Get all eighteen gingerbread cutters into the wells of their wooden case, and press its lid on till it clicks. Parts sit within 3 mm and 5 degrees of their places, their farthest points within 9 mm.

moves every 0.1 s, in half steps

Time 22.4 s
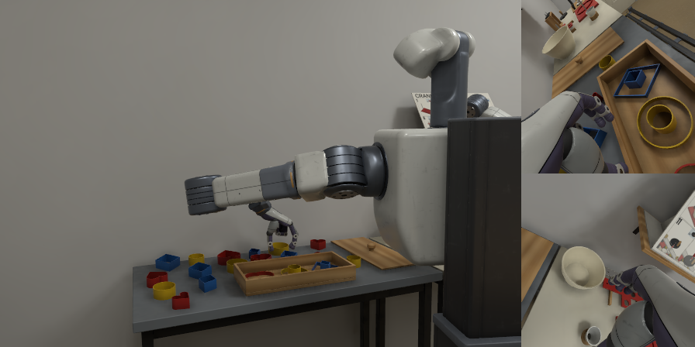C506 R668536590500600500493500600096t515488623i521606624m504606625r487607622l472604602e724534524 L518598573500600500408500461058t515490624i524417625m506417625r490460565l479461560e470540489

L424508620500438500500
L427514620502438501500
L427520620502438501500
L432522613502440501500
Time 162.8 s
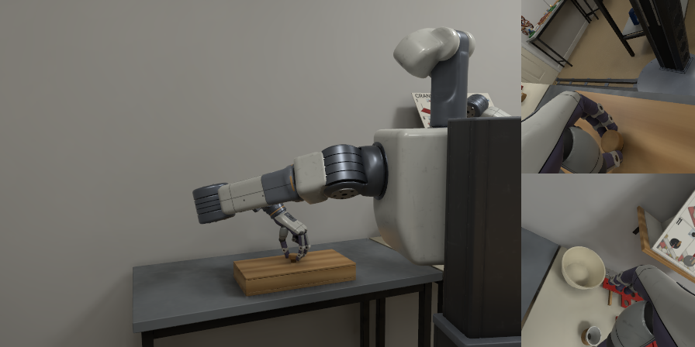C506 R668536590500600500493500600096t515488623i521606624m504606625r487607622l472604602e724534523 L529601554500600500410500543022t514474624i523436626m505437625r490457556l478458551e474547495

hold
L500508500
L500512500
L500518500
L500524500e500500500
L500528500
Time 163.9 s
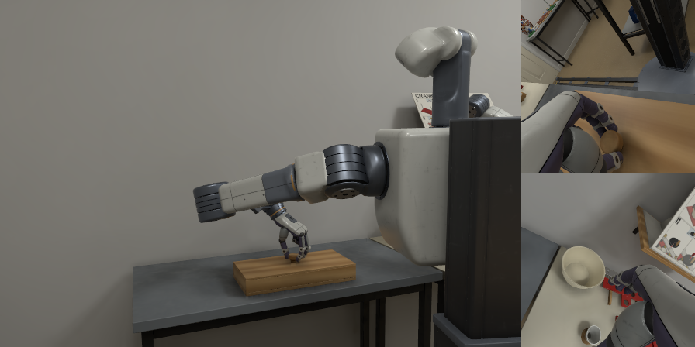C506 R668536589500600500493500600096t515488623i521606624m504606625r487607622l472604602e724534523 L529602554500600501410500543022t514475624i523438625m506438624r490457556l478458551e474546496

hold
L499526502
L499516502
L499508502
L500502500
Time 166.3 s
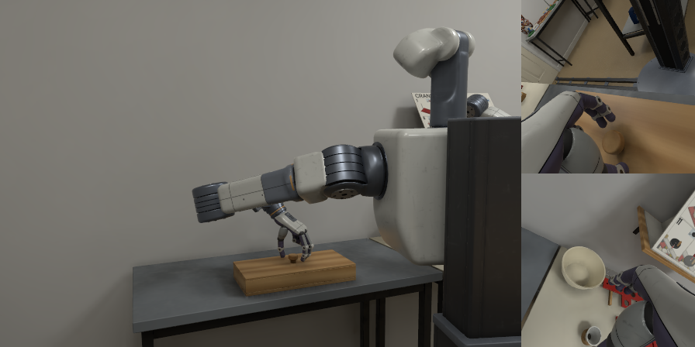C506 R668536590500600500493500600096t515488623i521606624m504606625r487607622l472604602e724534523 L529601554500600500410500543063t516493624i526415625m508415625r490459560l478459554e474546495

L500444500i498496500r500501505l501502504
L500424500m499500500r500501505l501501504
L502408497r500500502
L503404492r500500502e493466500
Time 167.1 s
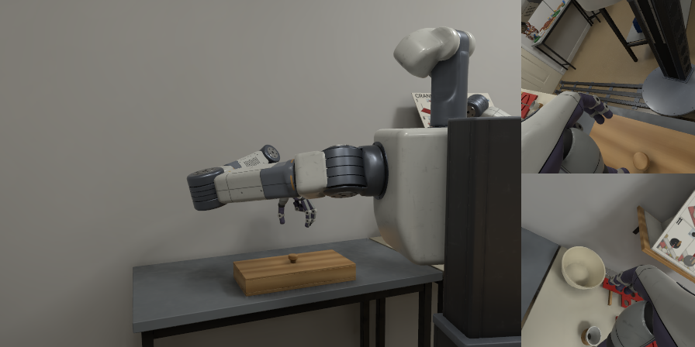C506 R668536590500600500493500600096t515488623i521606624m504606625r487607622l472604602e724534523 L530572549500600501410499543070t515496624i524411625m507411625r490460566l479461560e471537494

L508494474
L507500476
L504502483
L504500491
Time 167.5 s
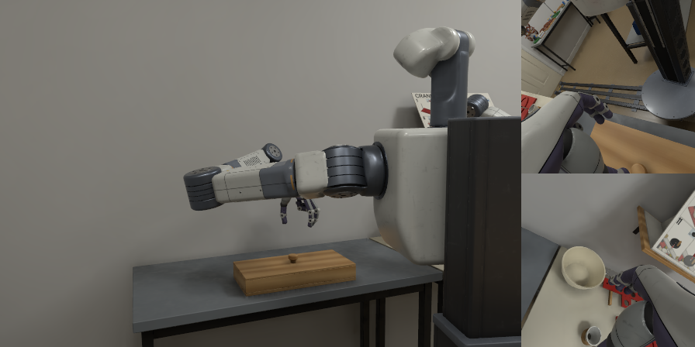C506 R668536590500600500493500600096t515488623i521606624m504606625r487607622l472604602e724534523 L532571545500600501410499543070t515496624i524411625m507411625r490460566l479461560e470536491

hold
hold
hold
hold
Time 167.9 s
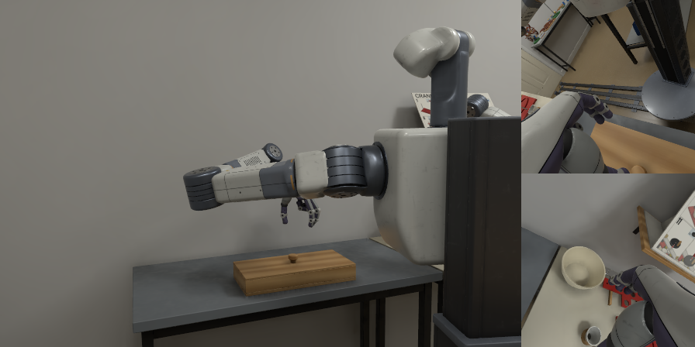C506 R668536590500600500493500600096t515488623i521606624m504606625r487607622l472604602e724534523 L532571544500600500410499543070t515496624i524411625m507411625r490460566l479461560e470536491

hold
hold
hold
hold
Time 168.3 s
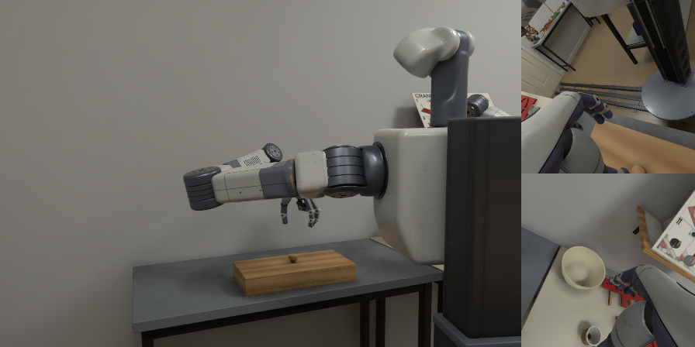C506 R668536590500600500493500600096t515488623i521606624m504606625r487607622l472604602e724534523 L532571544500600500410500543070t515496624i524411625m507411625r490460566l479461560e470536491

done
